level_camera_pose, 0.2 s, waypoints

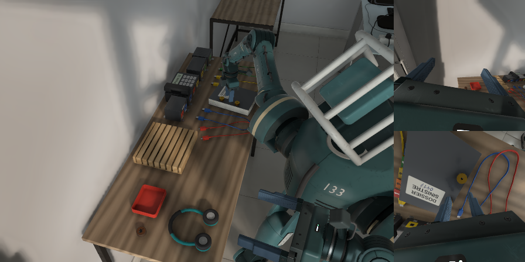R 134 1023 1243, 0 100 -1, 26 -1 -97, 38. L 97 555 323, -90 7 42, 43 17 89, 110. Base. Camera 1112, -1 71 70, 100 2 0
R533756561500600499526499403038 L524639331410507542543517589110 B500500500

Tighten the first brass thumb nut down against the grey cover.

R532756562499600499563500422038 L525639331
